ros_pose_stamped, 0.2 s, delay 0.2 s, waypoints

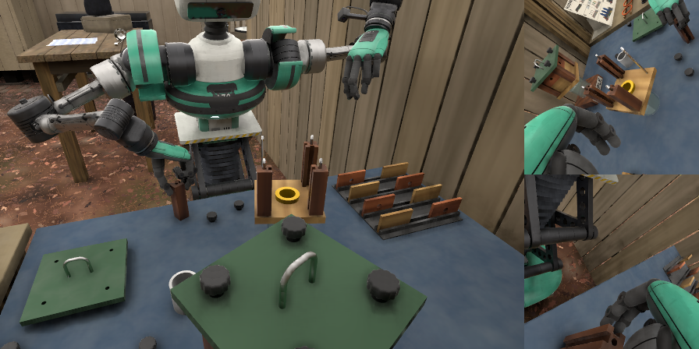R 379 -171 92, 13 6 -99, -46 89 -1, 26, tips 15 25 125, 24 66 126, 6 66 125, -10 40 66, -21 39 60. L 405 278 295, 13 7 -99, -54 84 -1, 44, tips 15 -17 124, 24 -76 125, 6 -76 125, -10 -40 66, -21 -39 59. Base. Camera 1057 -170 513, -82 26 -51, 30 95 0
right_pose: {position: {x: 0.3795, y: -0.1710, z: 0.0917}, orientation: {x: -0.237, y: 0.969, z: 0.012, w: 0.069}}
right_gripper: {position: 0.0262}
right_thumb: {thumb_x: 0.0150, thumb_y: 0.0247, thumb_z: 0.1250}
right_index: {index_x: 0.0236, index_y: 0.0662, index_z: 0.1256}
right_middle: {middle_x: 0.0062, middle_y: 0.0656, middle_z: 0.1255}
right_ring: {ring_x: -0.0097, ring_y: 0.0403, ring_z: 0.0656}
right_little: {little_x: -0.0215, little_y: 0.0387, little_z: 0.0596}
left_pose: {position: {x: 0.4048, y: 0.2781, z: 0.2953}, orientation: {x: -0.283, y: 0.956, z: 0.015, w: 0.070}}
left_gripper: {position: 0.0442}
left_thumb: {thumb_x: 0.0148, thumb_y: -0.0169, thumb_z: 0.1244}
left_index: {index_x: 0.0241, index_y: -0.0760, index_z: 0.1255}
left_middle: {middle_x: 0.0064, middle_y: -0.0760, middle_z: 0.1249}
left_ring: {ring_x: -0.0100, ring_y: -0.0400, ring_z: 0.0659}
left_little: {little_x: -0.0212, little_y: -0.0391, little_z: 0.0593}
base: {forward: 0.0000, left: 0.0000, turn_left: 0.000}

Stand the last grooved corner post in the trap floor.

right_pose: {position: {x: 0.3797, y: -0.1710, z: 0.0948}, orientation: {x: -0.230, y: 0.971, z: 0.012, w: 0.068}}
right_gripper: {position: 0.0094}
right_thumb: {thumb_x: 0.0161, thumb_y: 0.0388, thumb_z: 0.1213}
right_index: {index_x: 0.0229, index_y: 0.0585, index_z: 0.1237}
right_middle: {middle_x: 0.0063, middle_y: 0.0610, middle_z: 0.1233}
right_ring: {ring_x: -0.0097, ring_y: 0.0403, ring_z: 0.0617}
right_little: {little_x: -0.0205, little_y: 0.0401, little_z: 0.0555}
left_pose: {position: {x: 0.4050, y: 0.2784, z: 0.2950}, orientation: {x: -0.286, y: 0.955, z: 0.016, w: 0.069}}
left_gripper: {position: 0.0447}
left_thumb: {thumb_x: 0.0154, thumb_y: -0.0161, thumb_z: 0.1244}
left_ring: {ring_x: -0.0101, ring_y: -0.0400, ring_z: 0.0665}
left_little: {little_x: -0.0218, little_y: -0.0397, little_z: 0.0594}
base: {forward: -0.0002, left: 0.0000, turn_left: 0.000}
